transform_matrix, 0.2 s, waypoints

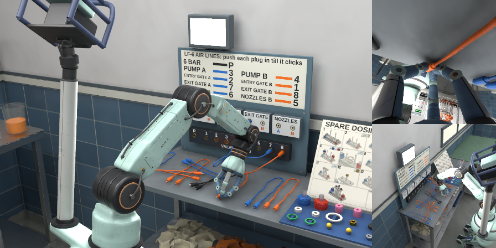R 427 -17 878, -58 -1 -82, -6 -100 5, 4, tips 0 -20 144, 3 3 146, -6 2 147. Base. Camera -728 -995 1677, 67 67 -32, 70 -71 -3
matrix: 0.815 -0.061 -0.576 0.427 -0.079 -0.997 -0.006 -0.017 -0.574 0.051 -0.817 0.878; gripper: 0.004; thumb: 0.000 -0.020 0.144; index: 0.003 0.003 0.146; middle: -0.006 0.002 0.147
base: 0.000 0.000 0.000

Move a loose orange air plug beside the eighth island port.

matrix: 0.835 0.017 -0.550 0.428 0.019 -1.000 -0.002 -0.017 -0.549 -0.008 -0.835 0.909; gripper: 0.046; thumb: 0.000 0.010 0.125; index: -0.034 -0.020 0.102; middle: 0.035 -0.020 0.101
